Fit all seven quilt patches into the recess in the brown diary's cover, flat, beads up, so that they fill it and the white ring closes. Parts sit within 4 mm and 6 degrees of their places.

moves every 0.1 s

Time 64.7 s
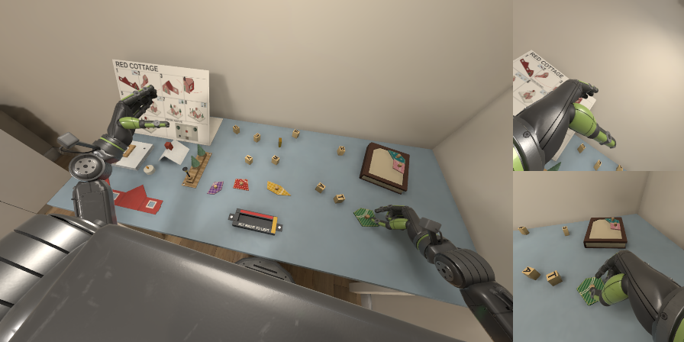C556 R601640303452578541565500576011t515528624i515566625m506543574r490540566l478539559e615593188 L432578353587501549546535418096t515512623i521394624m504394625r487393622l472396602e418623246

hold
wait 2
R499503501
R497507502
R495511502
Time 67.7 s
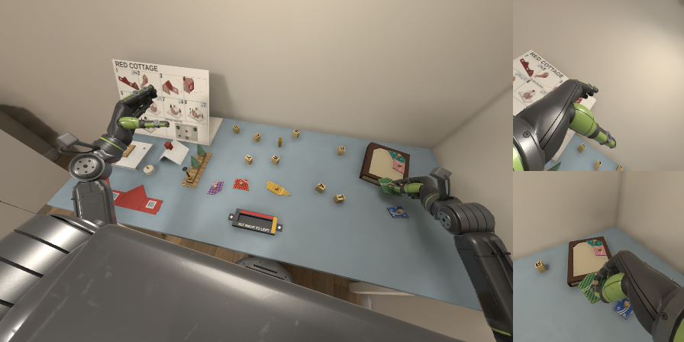C556 R620630328466578553585500553001t515535624i516558626m507545565r490542558l478541553e614604210 L432578353587501549546535418096t515512623i521394624m504394625r487393622l472396602e418623246

R535502539500512500500t501509497i501491497r500501498
R531505535500511499500t502511497i502490496m500500498l500501499
R523509526500509499500t501512496i502489496r500501499
R515512517500506499500t501513496i502487495r500501499l500501499
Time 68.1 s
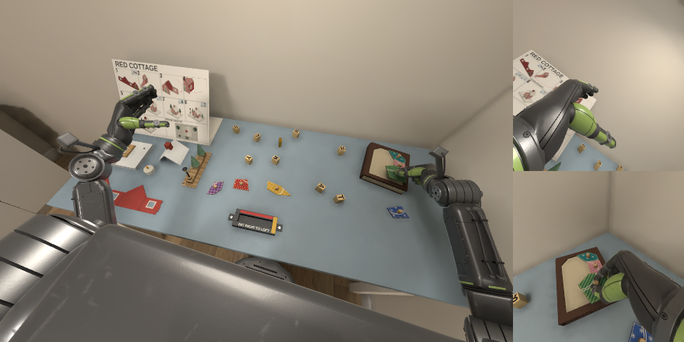C556 R632632342474578557592501540001t516535624i516557625m507545563r490543557l478542552e611608227 L432578353587501549546535418096t515512623i521394624m504394625r487393622l472396602e418623246

R508512508500504499500
R503509502t501511496i501490496
Rt501506498i501494498
R500501498t501505499i501495499l501499500
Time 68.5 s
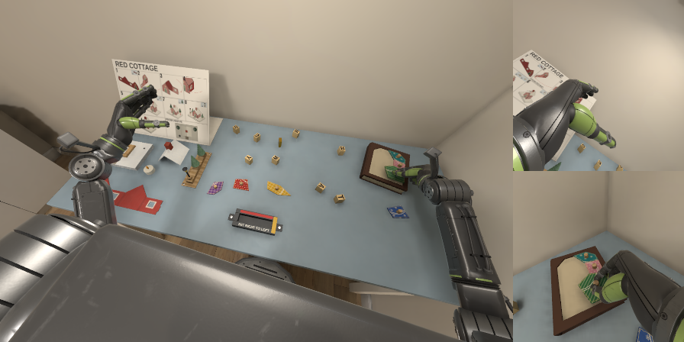C556 R634636343476578558592500538001t516535624i516557625m507545563r490543556l478542551e609610230 L432578353587501549546535418096t515512623i521394624m504394625r487393622l472396602e418623246

Rm500500501r500500501l501499501
Rr500499501
Rm500500502
hold
R499499499
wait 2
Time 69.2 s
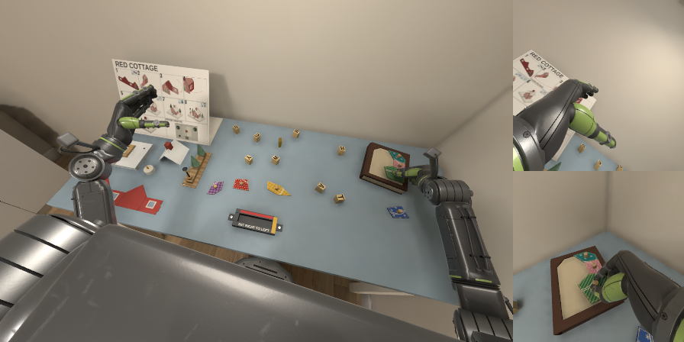C556 R634636343476578558592500538002t516534624i516558626m507545565r490542557l478541552e609610230 L432578353587501549546535418096t515512623i521394624m504394625r487393622l472396602e418623246

hold
R499500499
hold
R499501499500501500500
R499501499
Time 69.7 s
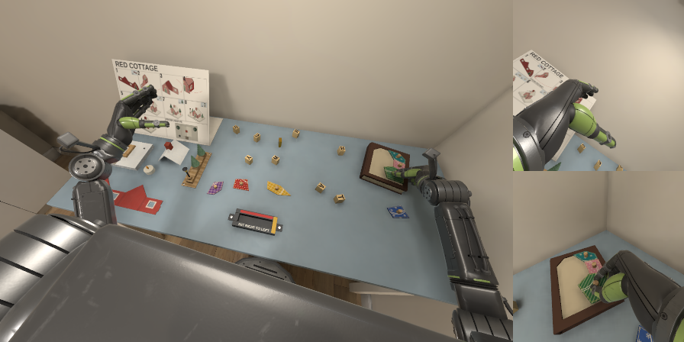C556 R633637343477578558593500537002t516534624i516558626m507545565r490542557l478541552e608610230 L432578353587501549546535418096t515512623i521394624m504394625r487393622l472396602e418623246

R499502499
R500502499
R502502498
R503501498
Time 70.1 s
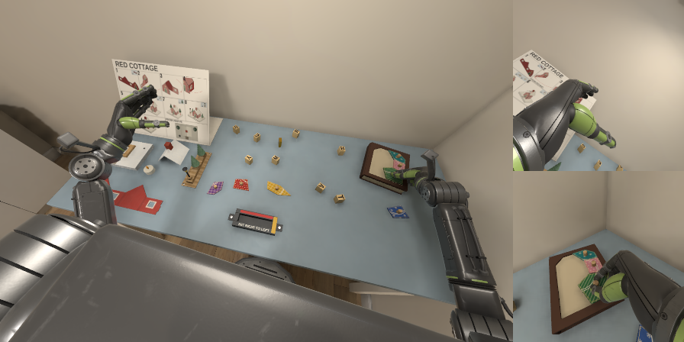C556 R634638343477578558593500537002t516534624i516558626m507545565r490542557l478541552e608611230 L432578353587501549546535418096t515512623i521394624m504394625r487393622l472396602e418623246

R503500498
R503500498
R502500498
R500500499
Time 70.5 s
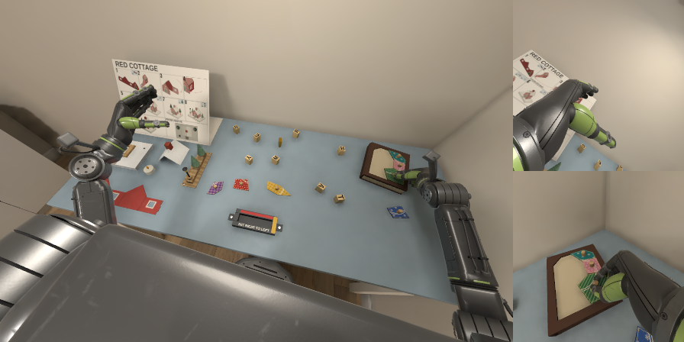C556 R635638342477578558593500537002t516534624i516557626m507545565r490542557l478541552e608610229 L432578353587501549546535418096t515512623i521394624m504394625r487393622l472396602e418623246

R500500499
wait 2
Rt500504499i500496499r500500501
R500498499t500502500i500499500r500500501
Rt500499500i500501500r500500499
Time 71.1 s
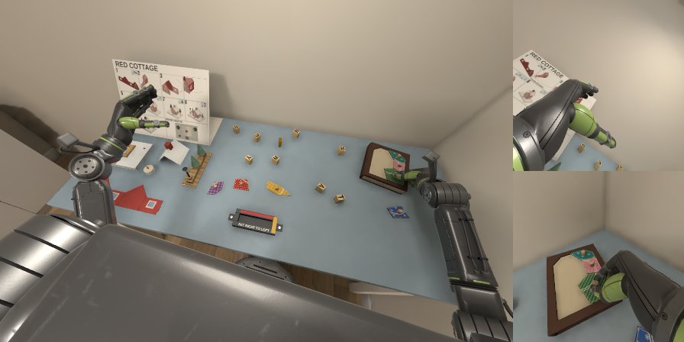C556 R635638342477578558593500537002t516534625i516558626m507545565r490542558l478541552e608610229 L432578353587501549546535418096t515512623i521394624m504394625r487393622l472396602e418623246

R500498499t500497500i500503500r500500499
R500493499t500495500i499505500e505496499
R500487499501498500500t500494500i499508500m500499503r500499504l500499503
R500480495501492500500t499497500i499505500m500499504
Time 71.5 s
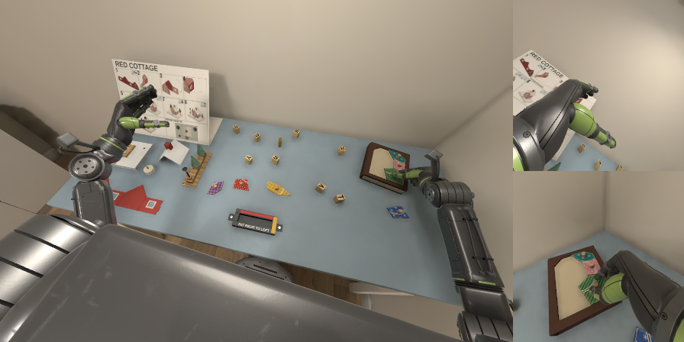C556 R635636342476578558592500538009t516529625i515563626m507544566r490542558l478541552e610609229 L432578353587501549546535418096t515512623i521394624m504394625r487393622l472396602e418623246

R502476488500486501500m500500503
R503478477500480501500m500500502r500500502l500500502
R502484467500475500500m500500502r500500502
R501490461500473500500l500500502
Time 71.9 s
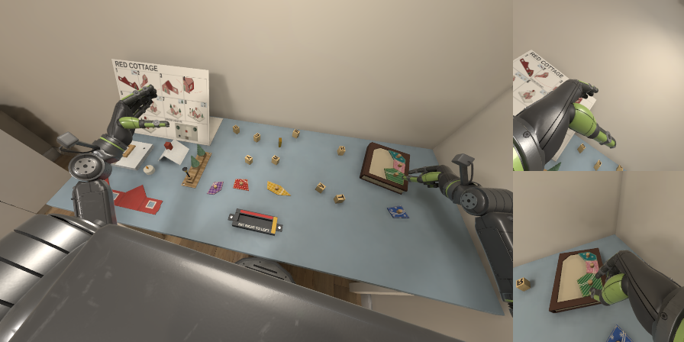C556 R635628333461578549579500562011t515528625i515565626m507544569r490541562l478540556e621597218 L432578353587501549545535418096t515512623i521394624m504394625r487393622l472396602e418623246

R501494460501474501500m499500502r500500502
R501500461501474501500m499500502r500500502l500500502
R499505463500474501500m500500502r500500502
R496513469500474501500m500500502r500500502
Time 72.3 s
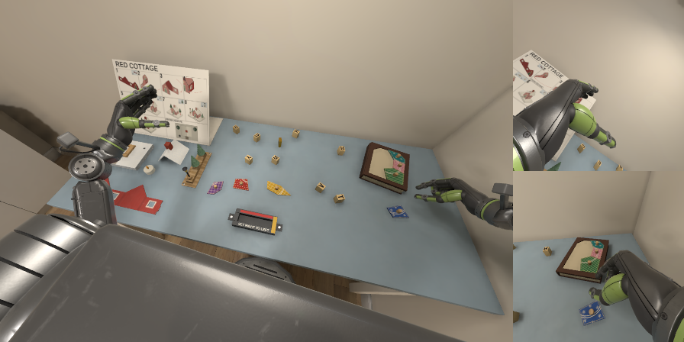C556 R635628316446578531550500587011t515528625i515565626m506544572r490541564l478540558e626585208 L432578353587501549545535418096t515512623i521394624m504394625r487393622l472396602e418623246

R492520476501475501500m500500502l501500501
R491522486501479501500m500500502r500499501
R492519495501484500500l501499501
R494514500500491500500
